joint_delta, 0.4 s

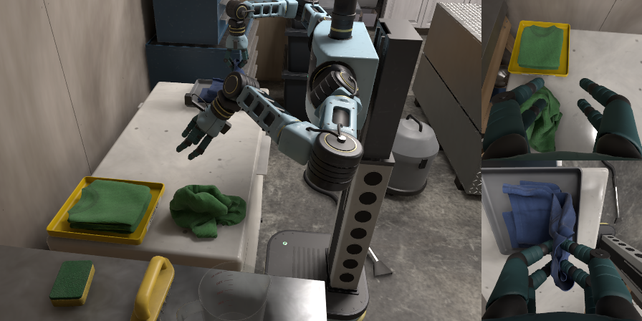R joints 108 81 -101 120 -84 95 39, 394 -336 155, 0 0 -100, -100 0 0, 2, tips 17 -13 129, 19 4 129, -19 4 129, -19 -12 130. L joints 126 93 -118 144 -117 72 -31, 437 292 191, 63 1 -78, 5 -100 3, 50, tips 18 33 131, 19 -33 131, -19 -33 131, -19 33 131. Torso joints 694. Base. Camera 193 1132 764, 10 -80 -59, -99 -13 1

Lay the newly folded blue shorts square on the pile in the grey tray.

R490429487407499476475499t501524487i500466472m500465472r500537474 L499501499500499499500501t500500500i500499500m500500500r500500500 B500500500
